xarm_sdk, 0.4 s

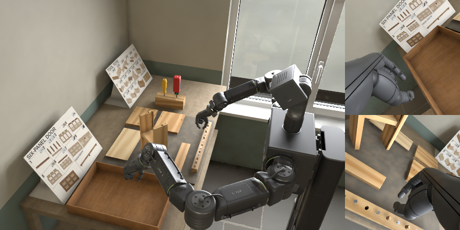R 461 -399 956, -7 10 -99, 99 -10 -8, 3, tips 13 28 103, 14 50 103, 5 37 62, -9 34 55, -18 33 49. L 617 201 1103, -1 1 -100, -100 0 1, 14, tips 13 -21 104, 13 -58 106, 5 -36 63, -9 -34 56, -18 -33 50. Base. Camera 202 1109 2134, 22 -78 -58, -96 -28 2
right.set_servo_cartesian([461.2, -399.0, 956.3, -175.3, -5.3, 84.1])
right.set_gripper_position(26)
right.move_thumb(13.0, 28.1, 102.5)
right.move_index(14.0, 49.6, 103.4)
right.move_middle(5.0, 36.8, 61.7)
right.move_ring(-8.5, 33.7, 54.7)
right.move_little(-18.2, 32.9, 49.5)
left.set_servo_cartesian([617.2, 201.1, 1102.7, 179.7, 0.3, -90.1])
left.set_gripper_position(148)
left.move_thumb(12.9, -20.5, 104.2)
left.move_index(12.6, -57.9, 105.8)
left.move_middle(5.0, -36.3, 62.6)
left.move_ring(-8.6, -33.6, 55.7)
left.move_little(-18.3, -32.8, 49.6)
base.move(0.0, 0.0, 0.0)

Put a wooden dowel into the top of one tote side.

right.set_servo_cartesian([444.8, -419.8, 907.8, -180.0, 0.1, 90.1])
right.set_gripper_position(105)
right.move_thumb(12.7, 23.0, 104.8)
right.move_index(12.3, 55.4, 105.9)
right.move_middle(4.6, 36.7, 62.3)
right.move_ring(-8.5, 34.4, 55.4)
right.move_little(-17.2, 32.9, 50.2)
left.set_servo_cartesian([617.1, 201.1, 1102.8, 179.7, 0.5, -90.1])
left.set_gripper_position(142)
left.move_thumb(13.0, -20.6, 104.2)
left.move_index(12.5, -57.8, 105.7)
left.move_middle(4.9, -36.3, 62.7)
left.move_ring(-8.7, -33.7, 55.0)
left.move_little(-18.1, -32.8, 49.6)
